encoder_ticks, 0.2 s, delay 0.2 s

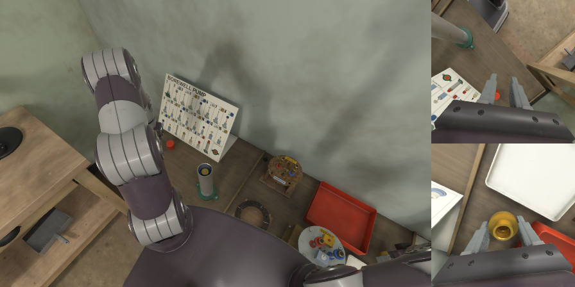R joints 54 69 26 58 0 26 -81, 329 -559 50, 0 0 -100, -45 89 0, 59. L joints 43 26 33 93 -4 37 -15, 308 434 248, -14 -7 -99, -42 91 0, 29. Torso joints 832. Base. Head 24 56. Camera 8 27 936, 51 23 -83, 41 -91 0
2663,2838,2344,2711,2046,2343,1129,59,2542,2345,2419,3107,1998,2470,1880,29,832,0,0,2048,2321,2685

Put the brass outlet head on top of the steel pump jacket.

2659,2611,2382,2878,2047,2362,996,54,2543,2345,2419,3107,1999,2469,1879,29,833,0,0,2048,2321,2685
